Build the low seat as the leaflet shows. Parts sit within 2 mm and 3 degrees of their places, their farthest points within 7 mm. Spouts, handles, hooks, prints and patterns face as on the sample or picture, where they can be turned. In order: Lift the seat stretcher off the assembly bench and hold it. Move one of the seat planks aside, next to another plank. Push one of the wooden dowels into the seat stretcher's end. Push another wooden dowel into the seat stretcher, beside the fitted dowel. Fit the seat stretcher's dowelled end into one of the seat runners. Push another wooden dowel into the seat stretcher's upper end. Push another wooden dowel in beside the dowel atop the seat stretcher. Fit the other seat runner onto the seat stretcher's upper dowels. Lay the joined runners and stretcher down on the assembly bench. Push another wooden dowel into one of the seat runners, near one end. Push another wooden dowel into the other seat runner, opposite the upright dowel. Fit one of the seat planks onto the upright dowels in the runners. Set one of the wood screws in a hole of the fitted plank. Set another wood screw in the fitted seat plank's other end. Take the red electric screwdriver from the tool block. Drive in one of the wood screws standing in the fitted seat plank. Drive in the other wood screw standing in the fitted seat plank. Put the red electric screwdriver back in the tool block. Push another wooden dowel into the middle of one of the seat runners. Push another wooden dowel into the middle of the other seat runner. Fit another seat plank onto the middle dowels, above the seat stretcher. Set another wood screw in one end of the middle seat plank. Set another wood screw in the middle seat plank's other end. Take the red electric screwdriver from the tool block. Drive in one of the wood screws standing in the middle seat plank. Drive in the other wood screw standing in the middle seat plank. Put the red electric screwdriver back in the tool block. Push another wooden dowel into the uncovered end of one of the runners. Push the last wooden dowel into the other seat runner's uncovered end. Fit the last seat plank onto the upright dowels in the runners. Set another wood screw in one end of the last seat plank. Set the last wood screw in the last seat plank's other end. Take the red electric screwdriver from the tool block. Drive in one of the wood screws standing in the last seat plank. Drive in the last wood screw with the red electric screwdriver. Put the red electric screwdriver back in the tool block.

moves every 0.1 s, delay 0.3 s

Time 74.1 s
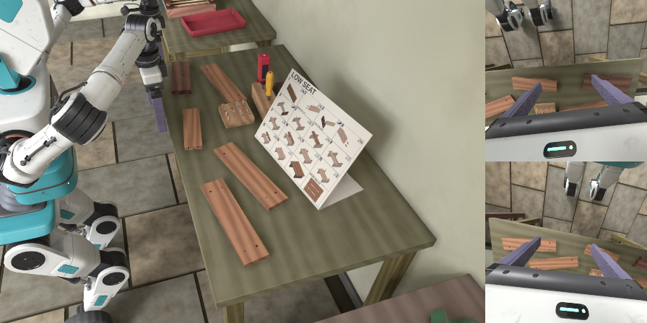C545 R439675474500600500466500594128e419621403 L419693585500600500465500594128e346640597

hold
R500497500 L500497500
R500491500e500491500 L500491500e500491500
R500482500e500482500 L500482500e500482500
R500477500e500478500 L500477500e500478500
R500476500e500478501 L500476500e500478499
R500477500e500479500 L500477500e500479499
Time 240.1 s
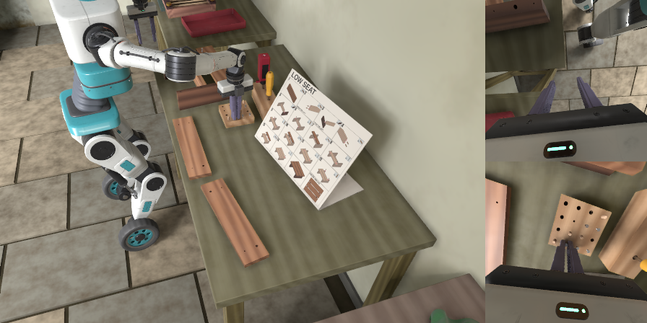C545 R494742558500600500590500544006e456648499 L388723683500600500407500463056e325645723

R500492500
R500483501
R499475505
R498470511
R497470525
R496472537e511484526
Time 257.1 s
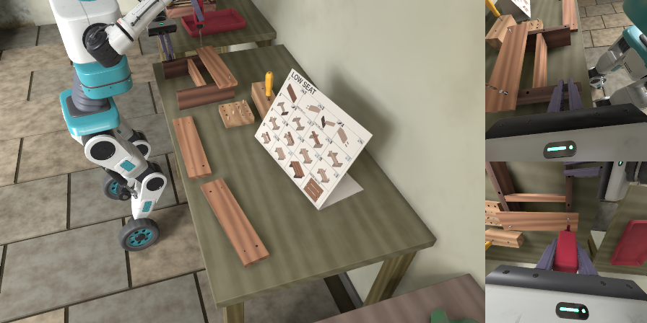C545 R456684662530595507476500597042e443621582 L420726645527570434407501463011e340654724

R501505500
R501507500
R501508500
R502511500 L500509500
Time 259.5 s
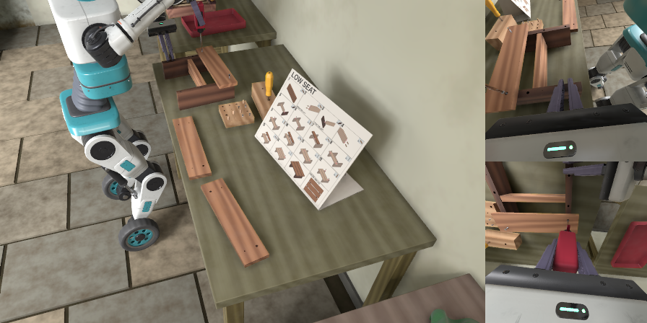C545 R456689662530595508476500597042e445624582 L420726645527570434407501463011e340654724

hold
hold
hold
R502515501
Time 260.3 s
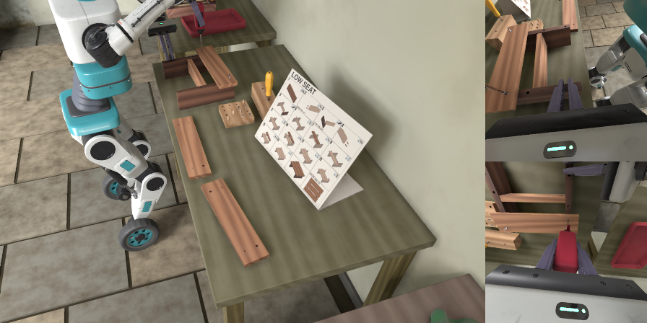C545 R456690662530595508476500597042e445624582 L420726645527570434407501463011e340654724

R503515501
hold
hold
R502515501
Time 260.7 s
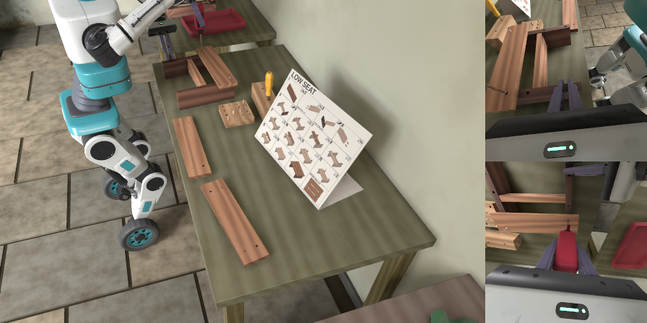C545 R456691662529595508476500597042e445624583 L420726645527570434407501463011e340654724

hold
hold
R503515501
R503515501500501500500
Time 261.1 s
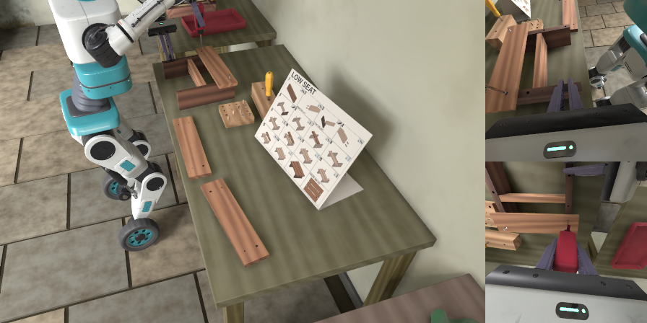C545 R456691662529595507475500597042e445624583 L420726645527570434407501463011e340654724

hold
hold
R503515501
hold
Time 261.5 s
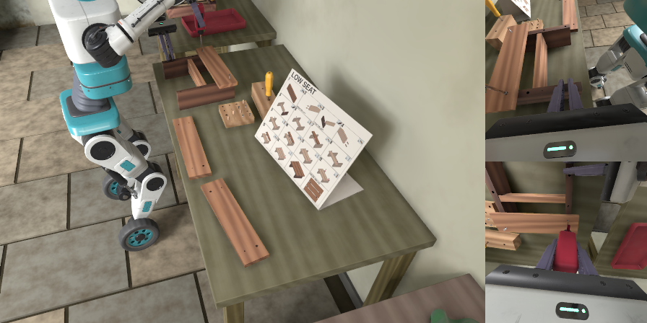C545 R456691662530595508475500597042e445624583 L420726645527570434407501463011e340654724

hold
hold
R503515500
hold
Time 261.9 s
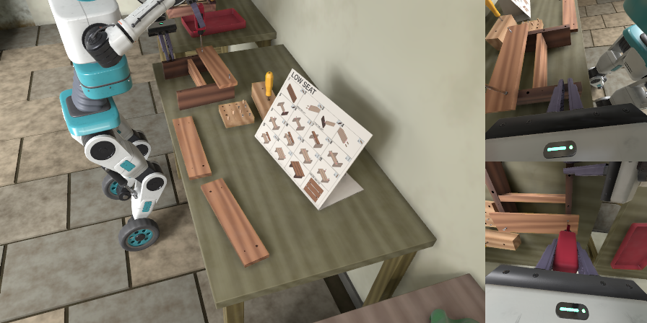C545 R456692662529595508475500597042e445624583 L420726645527570434407501463011e340654724

R503515501
hold
R502515501
hold
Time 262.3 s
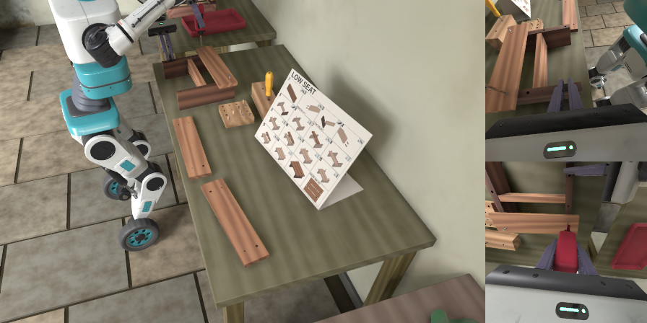C545 R456692662529595508475500597042e445624582 L420726645527570434407501463011e340654724

hold
R503515501
hold
R503515501
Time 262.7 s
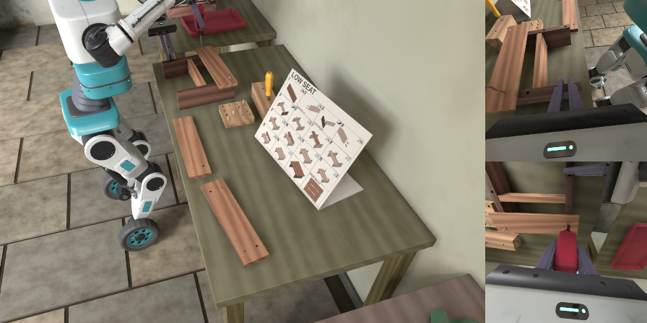C545 R456692662530595508475500597042e445625582 L420726645527570434407501463011e340654724

hold
R503516500
hold
hold
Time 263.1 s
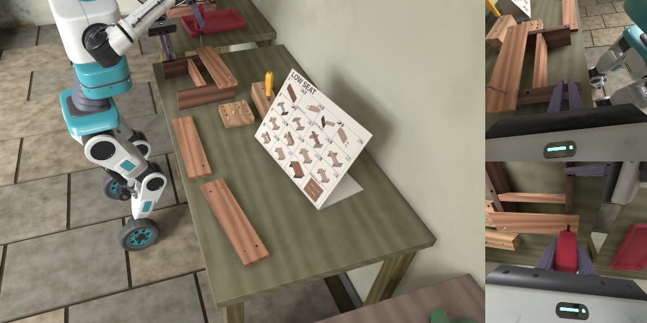C545 R456692662530595508474500597042e445625583 L420726645527570434407501463011e340654724

R503517501
hold
hold
hold
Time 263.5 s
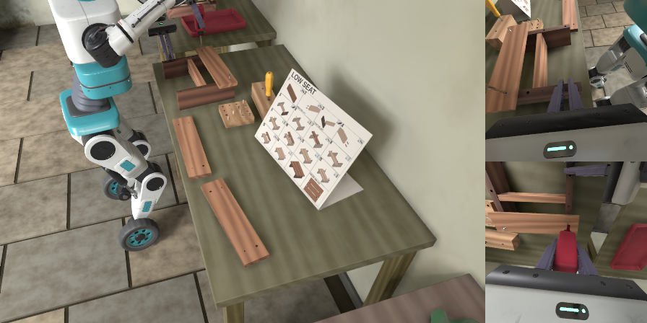C545 R456692662530595508474500597042e446625582 L420726645527570434407501463011e340654724

R503518501
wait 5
R502509500
R501500500
R501491500
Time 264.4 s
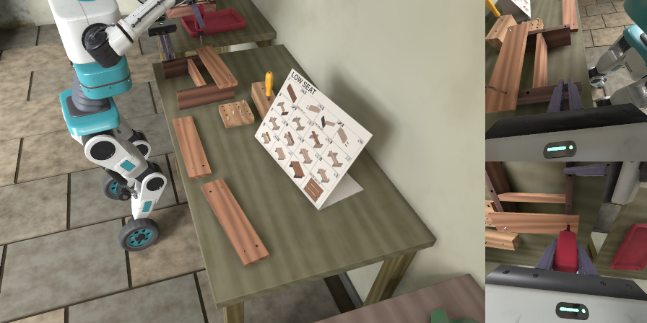C545 R456692662530595508474500597042e445625583 L420726645527570434407501463011e340654724

R501484498e496490498
R508482487e503487486
R517486474e512488473
R523492464
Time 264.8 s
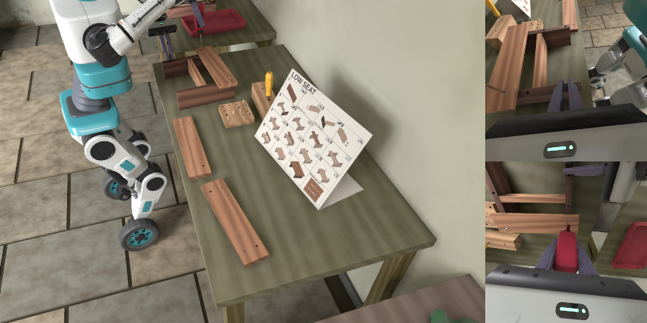C545 R456691662530595507476500597042e445624582 L420726645527570434407501463011e340654724

R524495460
R525497458
R525497458
R525497458
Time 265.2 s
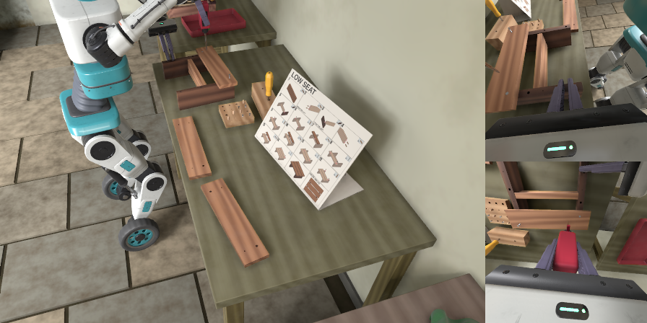C545 R464685649530595508476500597042e449619572 L420726645527570434407501463011e340654724

R525497458
R525497458e506500459
R525497459e503501460
R524498461e502504463
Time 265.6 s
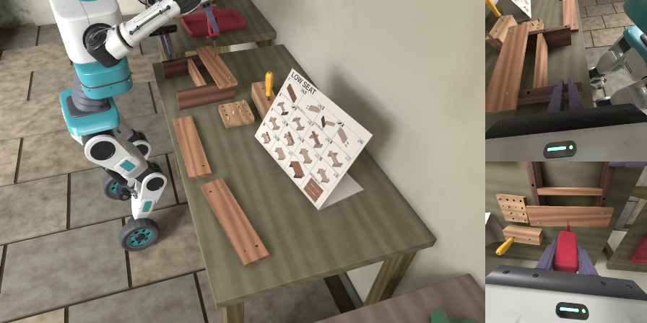C545 R475683631530595508476500597042e456619553 L420726645527570434407501463011e340654724

R522500463e501506466
R518503471
R512506481
R506505492
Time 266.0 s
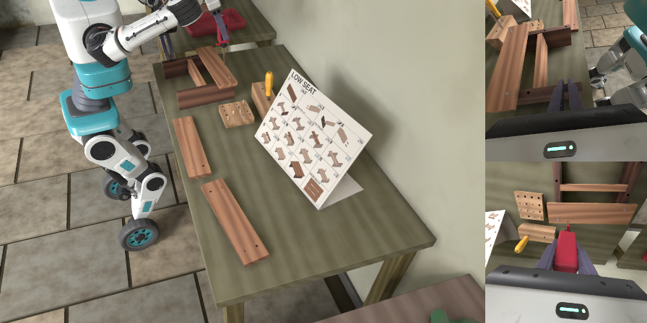C545 R485682613530595508476499597042e458620535 L420726645527570434407501463011e340654724

R502501498
hold
hold
hold
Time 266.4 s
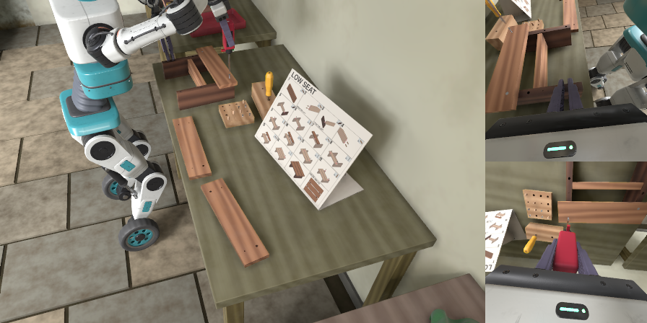C545 R489684605530595507476500597042e458623526 L420726645527570434407501463011e340654724

hold
hold
R501500502
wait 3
R500505501
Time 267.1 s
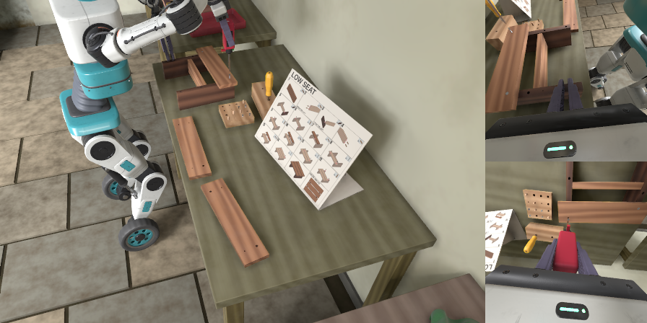C545 R490684606530595507476500597042e458623526 L420726645527570434407501463011e340654724

R500510501
R500510501
R501506500
R501505500
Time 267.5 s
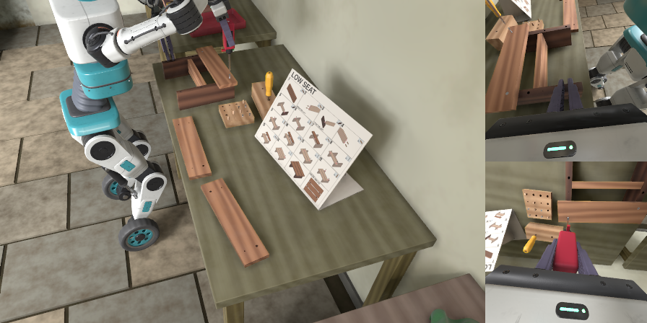C545 R490685606530595507476500597042e459623527 L420726645527570434407501463011e340654724

R501508501
R501510501
R502513501
hold
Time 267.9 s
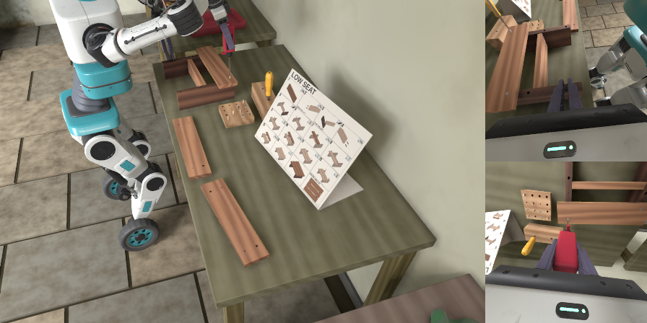C545 R490688606530595507476500597042e459624527 L420726645527570434407501463011e340654724

R502512500
hold
hold
hold
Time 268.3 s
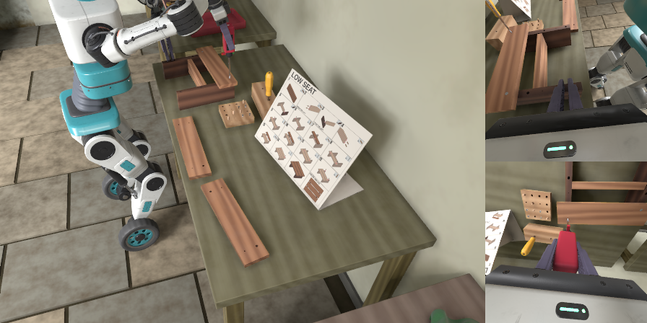C545 R490688606530595507476500597042e460624527 L420726645527570434407501463011e340654724

hold
R503514501
R503517501
R503518501
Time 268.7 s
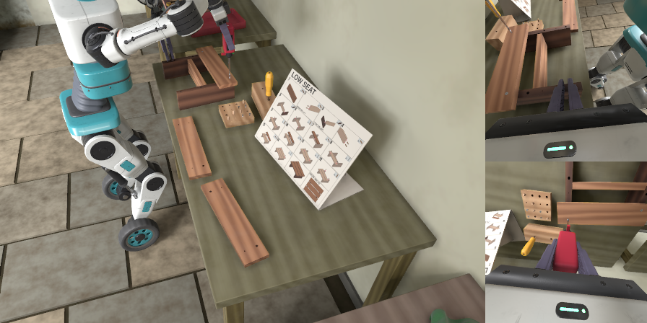C545 R489688606530595507476500597042e460625527 L420726645527570434407501463011e340654724

hold
hold
hold
R503518500
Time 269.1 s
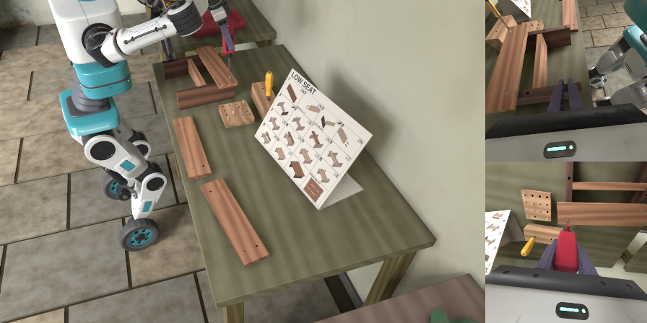C545 R489689606530595507476501597042e460625527 L420726645527570434407501463011e340654724

hold
hold
R504517501
hold
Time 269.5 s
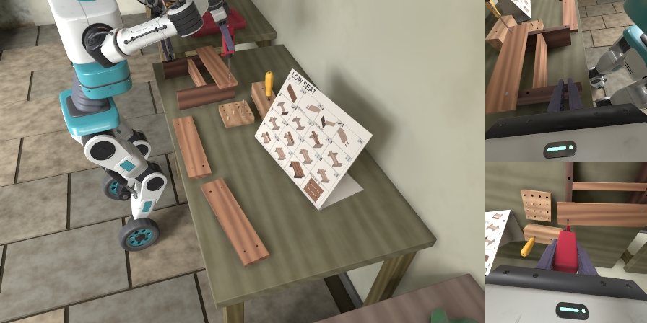C545 R489689606530595507476501597042e460625527 L420726645527570434407501463011e340654724

hold
hold
hold
hold
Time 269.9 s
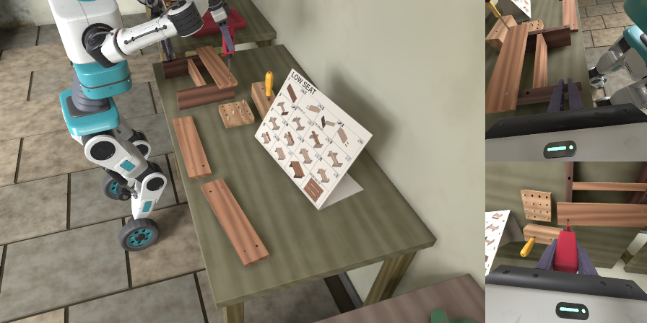C545 R489690606530595507475501597042e460625527 L420726645527570434407501463011e340654724

hold
R503515500
R503515500
R503515501
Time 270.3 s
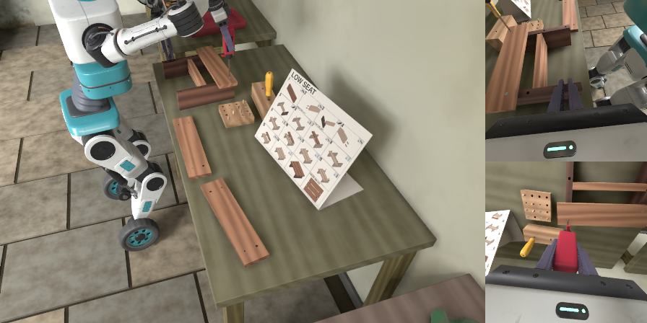C545 R489690606530595507475501597042e460625527 L420726645527570434407501463011e340654724

R503515501
hold
R503515500
hold
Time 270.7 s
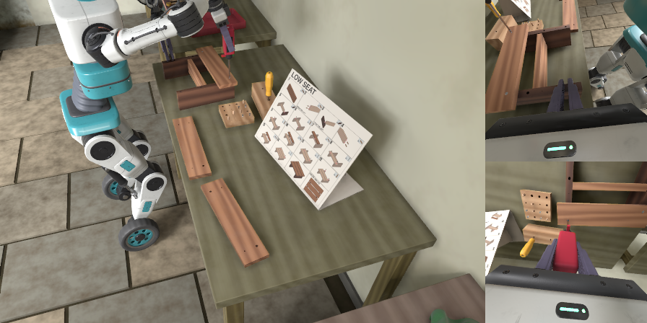C545 R489690606530595507475501597042e460625527 L420726645527570434407501463011e340654724

R503515501
R503515501
hold
hold
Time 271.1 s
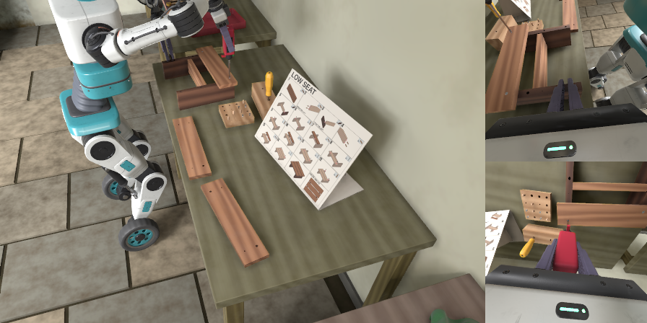C545 R489691606530595507475501597042e460626527 L420726645527570434407501463011e340654724

R503515500
hold
hold
R503515501
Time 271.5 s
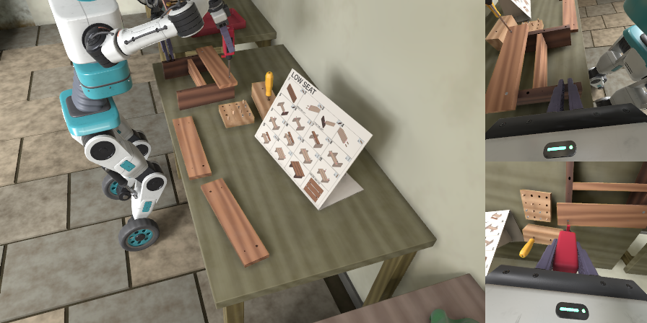C545 R489691606530595507475501597042e460626527 L420726645527570434407501463011e340654724

hold
R503515501
hold
R503515500
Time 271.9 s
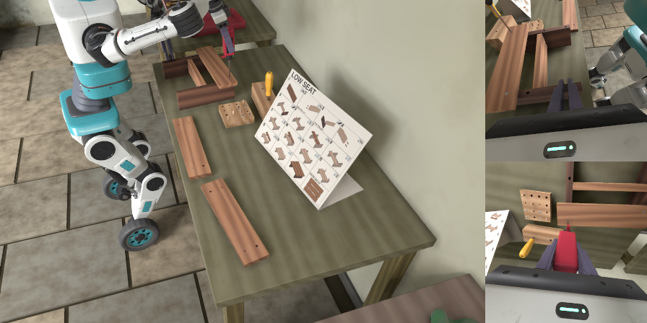C545 R489691606530595507475501597042e460626527 L420726645527570434407501463011e340654724

hold
R503515500
R503515501
R503515501
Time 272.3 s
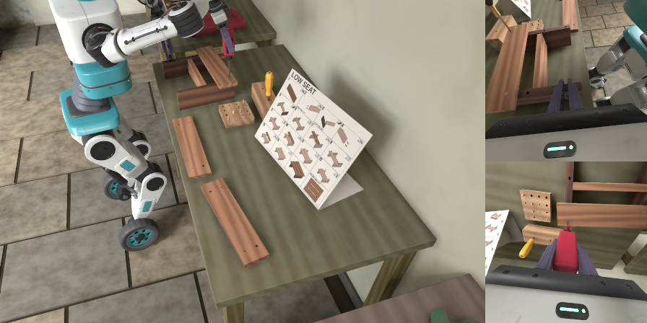C545 R489692606530595507475501597042e460626527 L420726645527570434407501463011e340654724

hold
R503515500
R503515500
R503516500
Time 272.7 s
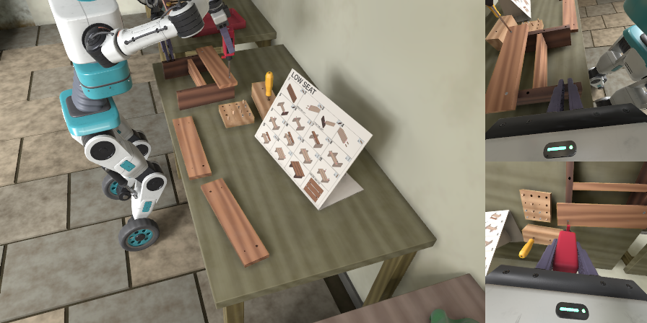C545 R489692606530595507475501597042e460626527 L420726645527570434407501463011e340654724

hold
hold
R503516501
hold
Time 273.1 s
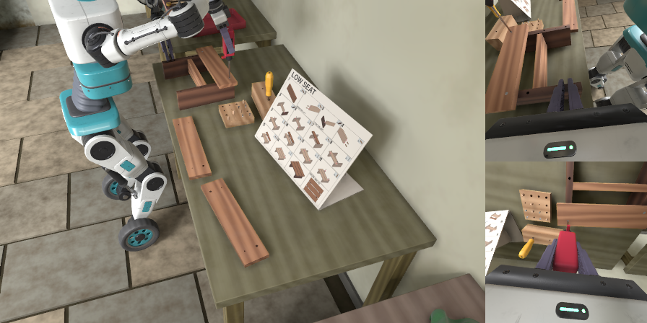C545 R489692606530595507475501597042e460626527 L420726645527570434407501463011e340654724

hold
R504517500
hold
hold
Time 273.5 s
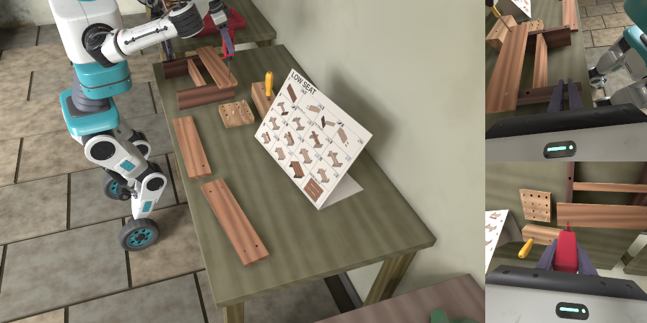C545 R489692606530595507474501597042e460626527 L420726645527570434407501463011e340654724

hold
R503518500
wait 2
R504519500
hold
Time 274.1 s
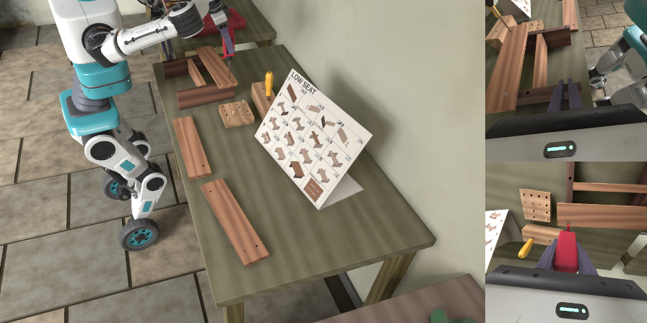C545 R489692606530595507474501596042e460626527 L420726645527570434407501463011e340654724

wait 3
R502510500 L499501503
R501501500 L498492506e494492500
R501491500 L497477510
R504483499 L495468510
R520483496e498495498 L496474508
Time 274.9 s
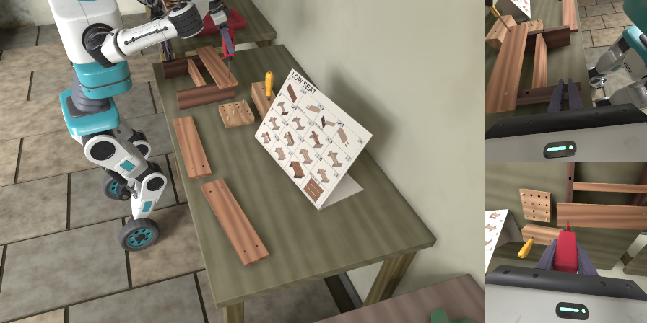C545 R489692606530595507474501597042e460626527 L419726645527570434407501463010e340654724

R537494491e500500498 L498484505
R546505489 L499493502
R548513488
R548516488 L500501500
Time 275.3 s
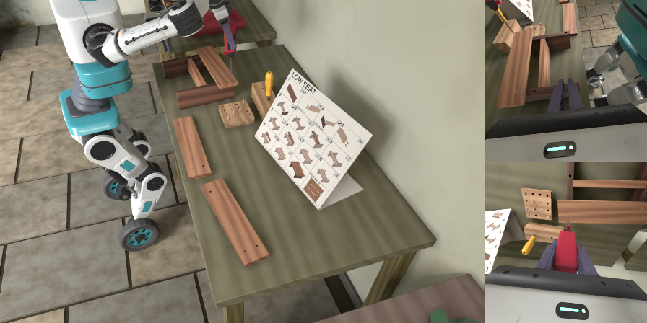C545 R493687605530595507476500597042e459625526 L418715649527571435407501463011e333651724

R547517489
R536514492
R522508495
R510502498
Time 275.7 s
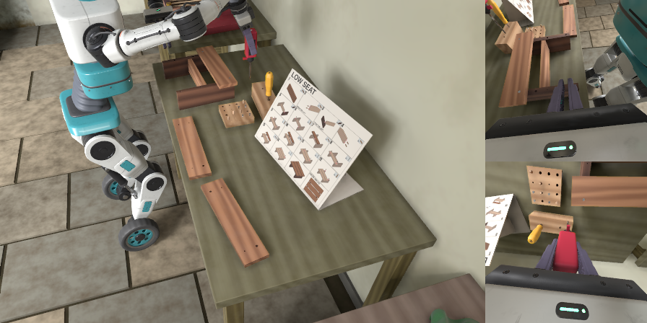C545 R514692600529595507476500597042e462630527 L417713650526571435407500463011e333650724

hold
hold
hold
hold
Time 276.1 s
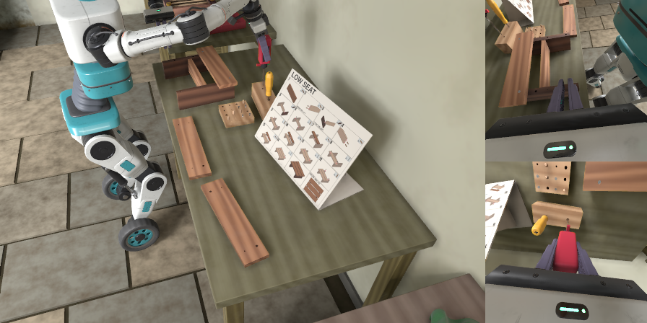C545 R525696597529595507476500597042e463633530 L418714650526571435407500463011e333650724

hold
hold
R499499499
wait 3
R499506499500499500500
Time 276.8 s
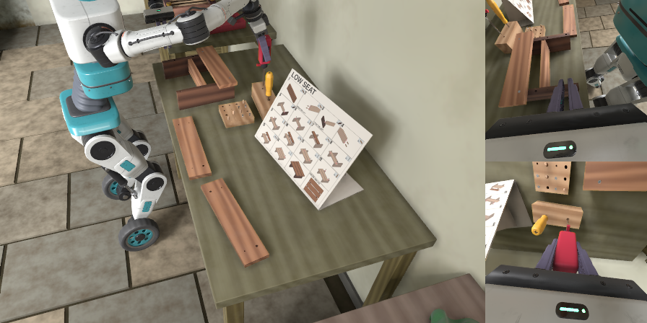C545 R525696597530595507476500597042e463633530 L418714650526571435407500463011e333650724

R499512497
R499512497
R499508499
R499504500
hold
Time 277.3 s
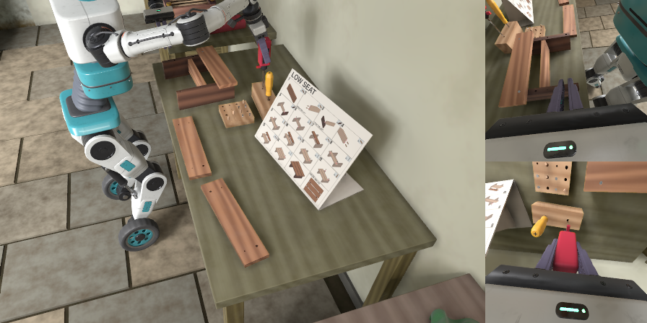C545 R525698597530595508475500597042e463635529 L418714650526571435407500463011e333650724

R500500500
hold
R500500500
R500504499
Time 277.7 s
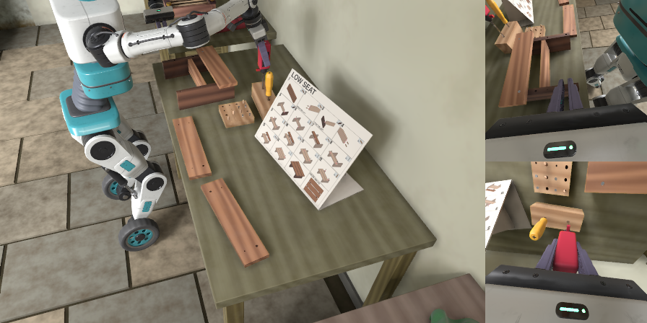C545 R525701597530595508475500597042e464636528 L418714650526571435407500463011e333650724

R500509499
R499516499
R499520499
R500522500
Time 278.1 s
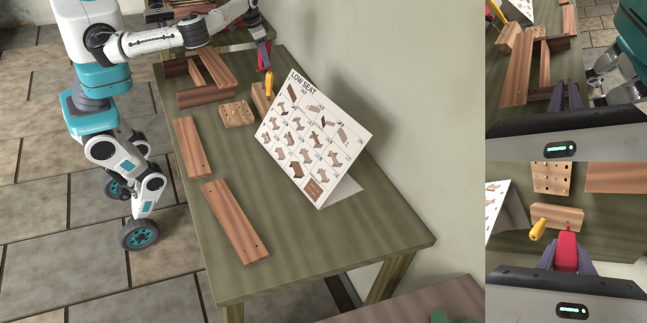C545 R525702597530595508475500597042e464636528 L418714650526571435407500463011e333650724

R500520500
R499515500
R499509500
R500504499
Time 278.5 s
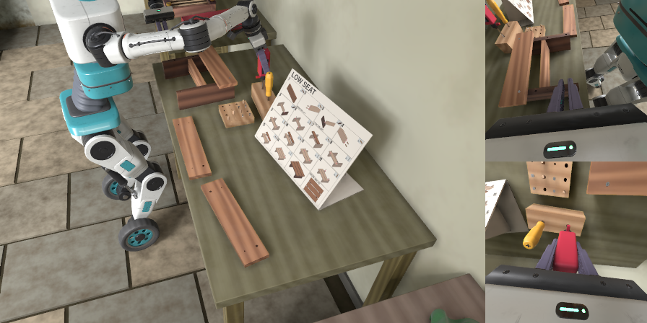C545 R525709597530595508475500597042e465640528 L418714650526571435407500463011e333650724

hold
hold
R499501500500500500522
hold
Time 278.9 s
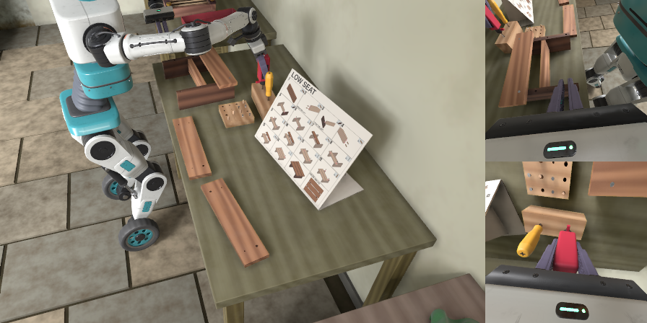C545 R525715597530595508475500597042e465642528 L418714650526571435407500463011e333650724

hold
hold
hold
R500500500
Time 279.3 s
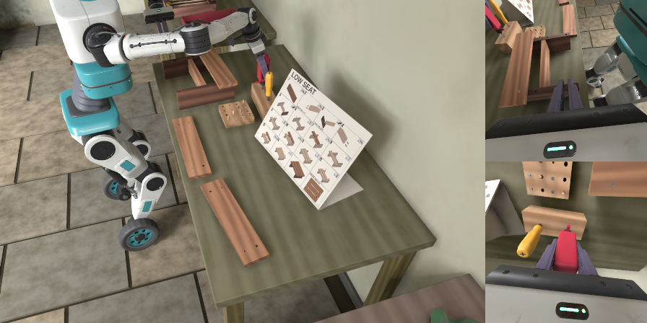C545 R525715597530595508475500597042e465642528 L418714650526571435407500463011e333650724

R500495500 L496499503
R499486500e499492501 L490497507
R498475499e497486499 L481495513
R497466499 L473493518
